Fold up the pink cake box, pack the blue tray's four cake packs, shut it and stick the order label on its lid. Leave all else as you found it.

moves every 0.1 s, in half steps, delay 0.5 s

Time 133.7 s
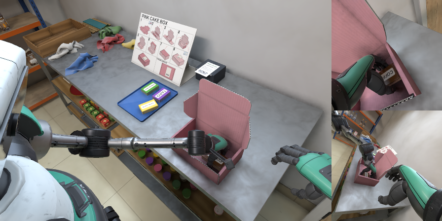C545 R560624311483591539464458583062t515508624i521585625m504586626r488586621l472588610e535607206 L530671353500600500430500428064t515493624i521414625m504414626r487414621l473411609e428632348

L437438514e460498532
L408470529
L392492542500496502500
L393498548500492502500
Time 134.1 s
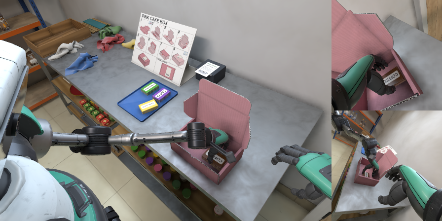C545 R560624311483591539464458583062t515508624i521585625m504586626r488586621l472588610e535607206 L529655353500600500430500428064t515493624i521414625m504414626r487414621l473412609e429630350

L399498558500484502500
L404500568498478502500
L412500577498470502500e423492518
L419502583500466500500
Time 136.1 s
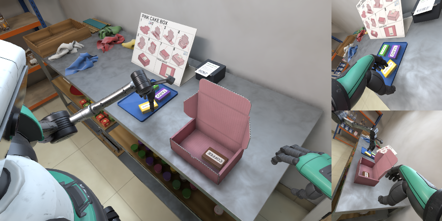C545 R560624311483591539464458583062t515508624i521585625m504586626r488586621l472588610e535607206 L465652419500600500524500403064t515493624i521414625m504414626r487414621l473412609e393627365

L496498508500496500500
hold
hold
hold
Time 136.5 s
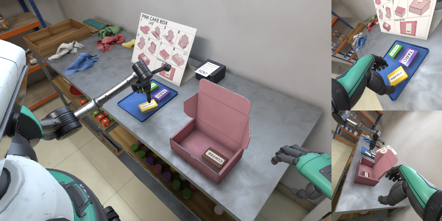C545 R560624311483591539464458583062t515508624i521585625m504586626r488586621l472588610e535607206 L459652430500600500544500410064t515493624i521414625m504414626r487414621l473412609e397625367

L508534504t500502500i500497500m500497500r500497500l500497499e502502498
L514566505
L512572503
L508554502
L502542502
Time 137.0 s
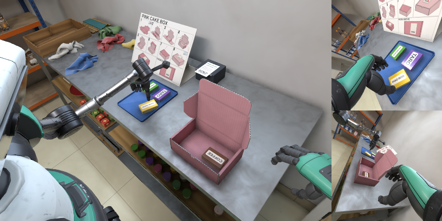C545 R560624311483591539464458583062t515508624i521585625m504586626r488586621l472588610e535607206 L459652431500600500545500410064t515493624i521414625m504414626r487414621l473412609e398625367

L500538500t500497500i500503500m500503500r500503500l500503501
L498526500t500492500i500508500m500508500r500509500l500508501
Lt500488500i500512500m500512500r500512500l500512500
Lt500497500i500501500m500501500r500505500l500505500
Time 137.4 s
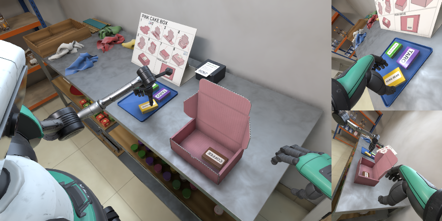C545 R560624311483591539464458583062t515508624i521585625m504586626r488586621l472588610e535607206 L461664432500600499544500410068t515495624i521411625m504411626r487411621l473409609e399627365

Lt500493500i500503500m500501500r500504500l499503499
Lt501487498i500505499m500501499r500501500
L500500500t501486498i500507499m500504499
L500494500t500485498i500508499m500505499r500502500l500501500
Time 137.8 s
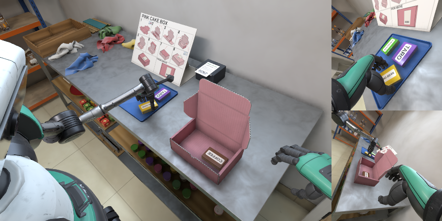C545 R560624311483591539464458583062t515508624i521585625m504586626r488586621l472588610e535607206 L461670432500600500544500410054t515488625i521419626m504419626r487419621l473418610e399628364

L500464500i499509499m500506499l500503500
L502430498
L504416492500504500500m500505499
L507426484500508500500r501503500
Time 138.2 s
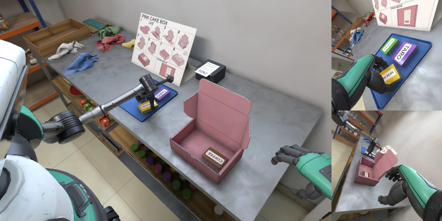C545 R560624311483591539464458583062t515508624i521585625m504586626r488586621l472588610e535607206 L461670432500600500544500410051t516485624i521419625m504419625r487420621l472421609e399628364

L514446469500516500500e488492509
L522466457500524500500
L529482442498534502500
L532490434498538500500
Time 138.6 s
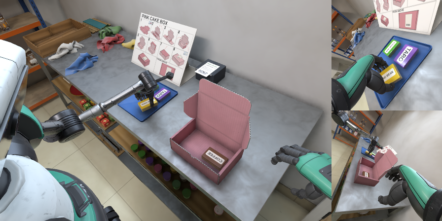C545 R560624311483591539464458583062t515508624i521585625m504586626r488586621l472588610e535607206 L462661432500600500544500410050t516485624i521420625m504420625r487420621l472423609e399626366

L534494430500540500500
L534496430500538500500
L534496430498538500500
L534496430498540500500
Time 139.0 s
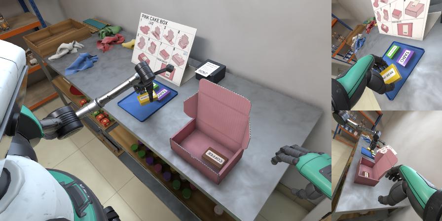C545 R560624311483591539464458583062t515508624i521585625m504586626r488586621l472588610e535607206 L465651425500600500532500405050t516485624i521420625m504420625r488421622l472424609e396626367

L532496430498540500500e488502497
L532494432500540500500e490500499
L532494432500538500500e496502498
L534496430498538500500e500504496
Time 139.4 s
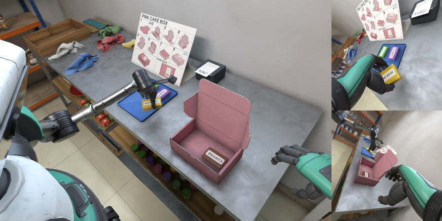C545 R560624311483591539464458583062t515508624i521585625m504586626r488586621l472588610e535607206 L472650411500600501505501400050t516485624i521420625m504420625r488421622l472424609e393628364

L536496432498536500500
L538496434498536500500
L542498433498534500500
L550498433500532498500t499486498i501508500
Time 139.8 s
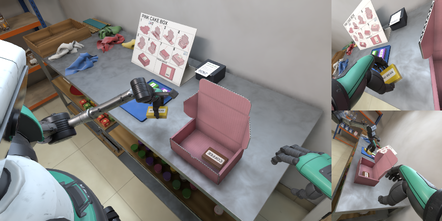C545 R560624311483591539464458583062t515508624i521585625m504586626r488586621l472588610e535607206 L478649396500600501477501403050t516485624i521420625m504420625r488421622l472424609e391629363

L564498430500530498500
L578500427500528500500
L586502429498522500500
L590502435498518500500e581498485
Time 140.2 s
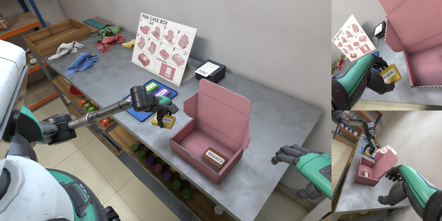C545 R560624311483591539464458583062t515508624i521585625m504586626r488586621l472588610e535607206 L487649381499600500450500413050t516485624i521420625m504420625r488421622l472424609e394630362

L597504446500512498500
L602504458500506498500
L598504466
L587502473
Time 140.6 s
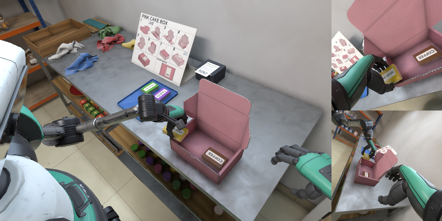C545 R560624311483591539464458583062t515508624i521585625m504586626r488586621l472588610e535607206 L502649366500600500434500424050t515485624i522420626m504420625r488421622l472424609e406632359

L561502482
L533502490
L512500497
hold
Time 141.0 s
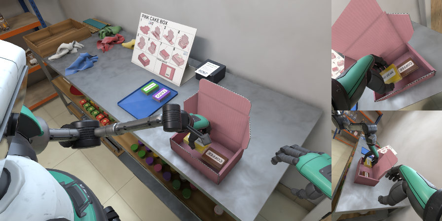C545 R560624311483591539464458583062t515508624i521585625m504586626r488586621l472588610e535607206 L522650356499600500430499429050t515485624i522420626m504420625r488421622l472424609e425629354

hold
hold
L500542500
L500580502
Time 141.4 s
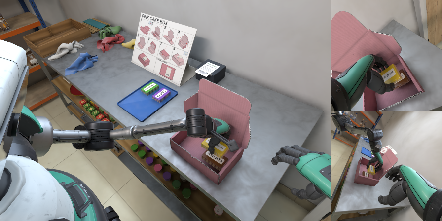C545 R560624311483591539464458583062t515508624i521585625m504586626r488586621l472588610e535607206 L530650353500600500430499428050t515485624i522420626m504420625r488421622l472424609e432627351

L498584500e482516493
L498552500t499489499i500506500m501503500r499502499
L498524500t500496500i500502500m500501500r500501500
Lt500501500i500499500m500499500r500499500l500499500
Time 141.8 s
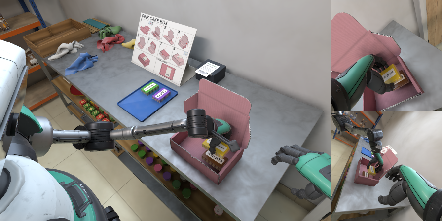C545 R560624311483591539464458583062t515508624i521585625m504586626r488586621l472588610e535607206 L531650353500600500430500428050t515485624i522420626m504420625r488421622l472424609e432628351

L498506500t500501500i500498500l500498500
Lt500502500i500498500m500498500r500498500l500497500
Lt500502500i500498500m500497500r500497500l500497500
Lt500506500i500495500m500494500r500494500l500493500
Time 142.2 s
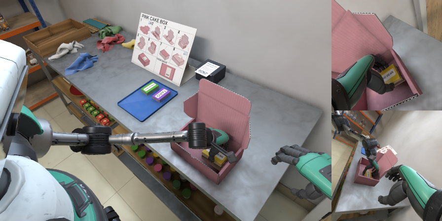C545 R560624311483591539464458583062t515508624i521585625m504586626r488586621l472588610e535607206 L531664353500600500430500428051t515486624i522420626m504420625r487421621l472424609e429630350

Li500496500m500496500l500490500
Ll501493500
Lt500501500i499500500
Ll500499500
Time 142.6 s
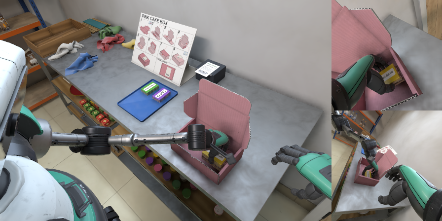C545 R560624311483591539464458583062t515508624i521585625m504586626r488586621l472588610e535607206 L530665353500600500430500428055t515488625i522418626m504418625r488419622l472421609e429630350

hold
hold
L500464500
L496430500t500503500i500496500m500497500r500496500l501499500
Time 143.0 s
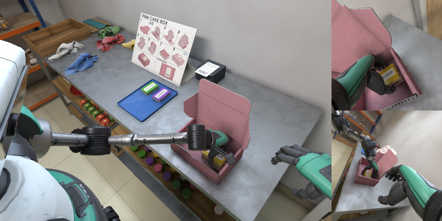C545 R560624311483591539464458583062t515508624i521585625m504586626r488586621l472588610e535607206 L530665353500600500430500428064t515493625i521414626m504414625r488413622l473411609e429630350

L476418503t500509500i500491500m500491500r500491500l501494498
L448436507t500514500i500486500m500486500r500486500l500489495
L419464519r500490500
L400484532r500494500
L394496546500500502500e402508536
